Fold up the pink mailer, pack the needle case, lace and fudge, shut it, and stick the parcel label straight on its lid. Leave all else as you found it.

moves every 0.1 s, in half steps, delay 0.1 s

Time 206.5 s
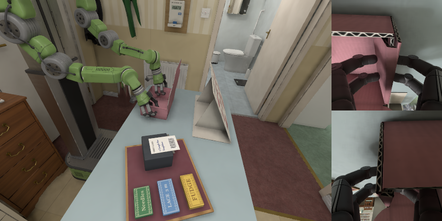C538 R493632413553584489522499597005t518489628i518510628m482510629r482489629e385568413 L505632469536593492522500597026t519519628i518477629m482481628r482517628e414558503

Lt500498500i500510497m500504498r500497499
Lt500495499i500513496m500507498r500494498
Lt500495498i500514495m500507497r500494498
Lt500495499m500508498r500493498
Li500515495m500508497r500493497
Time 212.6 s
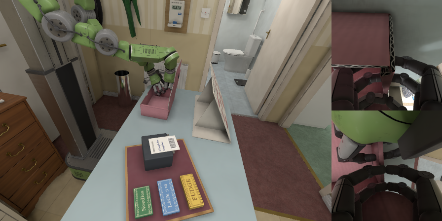C538 R516619469509593536521463590000t519492630i518505630m482506631r482494631e438544427 L506631469551585488523500597005t518510628i518489628m482489627r482510627e405561507

R497522500t500507496i500488492m500487492r500512493 L497514500
R497526500t500512493i500481486m500480485r500519487 L497518500
R497532500t500513492i500480484m500477483r500520485 L497522500
R497536500i500480486m500478485r500520486 L497524500
R497536500
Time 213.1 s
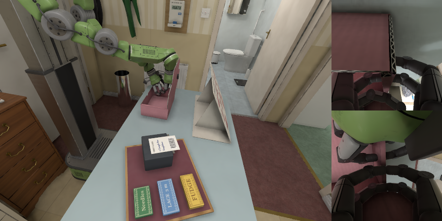C538 R517621469510593536521462590000t519494628i518504629m482506629r482496628e439543428 L506631469552584488523500597005t518510627i518489629m482489628r482510627e406561506

Rm500477486r500520487
hold
Lt501491495m500517488
hold
hold
R497516500501500502500 L499510498
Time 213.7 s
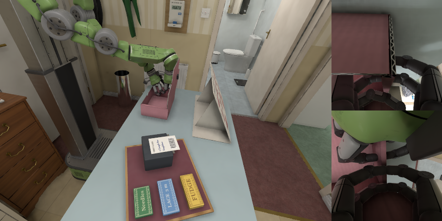C538 R517621468510593536521462590000t519494628i518505629m482506629r482496628e439543428 L506631469552584487523500597005t518510627i518489629m482489628r482510627e406561506

R496496498500500500500 L500500497500500500500
R484462485497498500500 L502498499
R467428468495498497500m500478484r500521485
R448422444493496495500
R434442425493496498500i500480485
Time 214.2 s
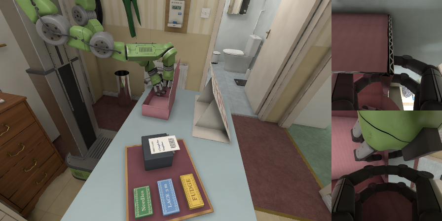C538 R513612464512593534519465591000t519494629i518504630m482505630r482495630e432546425 L507631469552585487523500597005t519509628i518488629m482488628r482510626e405561507

R430458412492496499500 Lt500493496i500511495m500516489r500485490
R434466409493496501500e438518466 Lt500492495i500512494m500517488r500484489
R438470408493496501500 Li500513494m500518488r500483489
R439472407491496502500t499510493i500482487m500481486r500519486 L499500498t500495497i500508497m500513491r500488492
R440478404490496501500t499506496i500488492m500487491r500513491 L492498499500498500500t500496498i500507498m500512492r500489493
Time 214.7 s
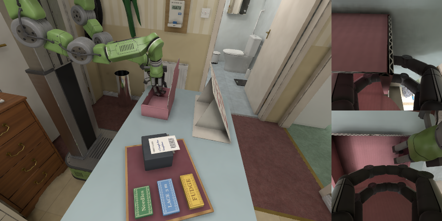C538 R497602442513595528516470594000t519494629i518504629m482505630r482495630e414551417 L507631469552585487523500597005t519509628i518488629m482488628r482510627e405561507

R441484400490496501500t500501498i500495496m500493495r500507495 L483498499
R446490396491496502500t500498500i500500499m500498498r500501498 L477500499502496499500
R450492395491498502500m500499498 L476500497i500507497
R452496393491498502500t500499501r500501499 L479500497499496498500t500495497i500508496m500513491r500488492
R452498393490496504500 L480500499t500496498i500507497m500512492r500489493
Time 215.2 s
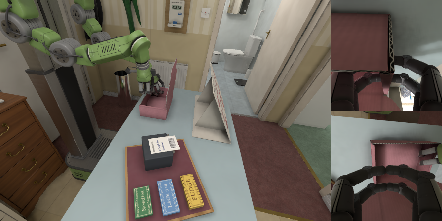C538 R483598416512597522514477596000t518492629i518505629m482506630r482494630e401552411 L502631469552585489521500598005t519509628i518488630m482489628r482510627e402561508

R452498393490496504500 L484500500500498500500
R453494395489498502500t500505497i500492495m500490494r500509495 L492500499502498499500
R450496395490498504500t500511492i500484488m500483487r500516488 L497500500
R450496395490496504500t500511492i500484488m500483486r500517487
R452496393490496504500t500506496i500491493m500489492r500510492
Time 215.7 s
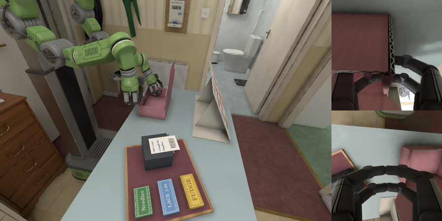C538 R471598389510598515511484598000t518493628i518504628m482505629r482495629e395552407 L500631468552585490519500598005t519509628i518489629m482489628r482510627e400561508

R453494395490498504500t500501499i500497498m500495497r500504497e501506480 Lm500513491e500498500
R453494395491498505500t500498501i500502501m500501500r500499500
R452496393491498505500t500497501e505500485 Le498508501
R452494393491498505500
R450496395490498506500t500502499i500497498m500496497r500503498
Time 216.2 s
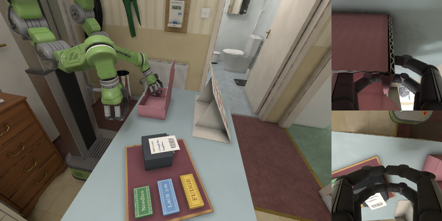C538 R460597362506599509509491599000t518490629i518506629m482507629r482493629e395552401 L500631468552585490519500598005t519509628i518489629m482489628r482510627e400561508

R451494396490498506500t500509495i500489492m500488491r500511492
R451496396491498505500t500501502i500502502m500502502r500497502
R452494393491498505500t500500502
R454494402491498505500m500504503
R469494437t500501500m500501501r500499501
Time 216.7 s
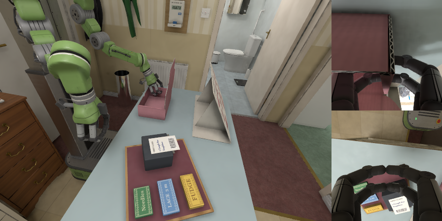C538 R447596332501600502507498600000t518492630i518507630m482508631r482491630e398551389 L500631468552585490519500598005t519509628i518489629m482489628r482510627e400562508

R486496475t500502500i500499500m500499500r500501500
Rm500498500r500502500
Rt500503497i500494496m500494496r500505496
R498498504498500501500t500508493i500486490m500487490r500513491
Rt500510492i500484488m500485488r500514489
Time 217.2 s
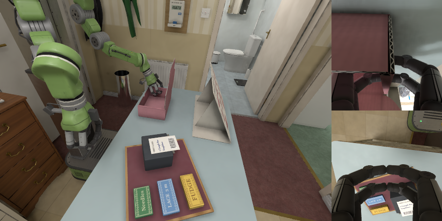C538 R445596329501600501507499600000t518493630i518506630m482506629r482493629e398551388 L500631468552585490519500598005t519509628i518489629m482489628r482510627e400562508

Rt500505497i500492495m500493496r500507496 L498500504r500489494
Rt500499500i500498499m500499500r500501500 L497498505
Rt500498501i500501501m500502501r500498502 Li500508496m500513490
Rt500498500i500501500r500498501 Lt500494497i500510494m500515488r500487492
Ri500501500 Lt500493496i500512493m500517487r500485491
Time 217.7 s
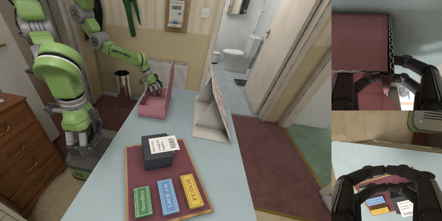C538 R445596329500600501507499600000t518492630i518506629m482507629r482493629e398551388 L500631469552585490519500598005t519509628i518489629m482489628r482510627e399562509

Rt500501499i500499499m500499499r500500499 Lt500492496i500513493m500518486r500484490
Rt500502500i500497499m500497499r500503499 Lt500496498i500507496m500513490r500489494
Rt500493508i500507509m500507509r500493509
Rt500469519i500532520m500531520r500469520
Rt500450518i500556519m500555519r500446519
Rt500446508i500556508m500554508r500447508
hold
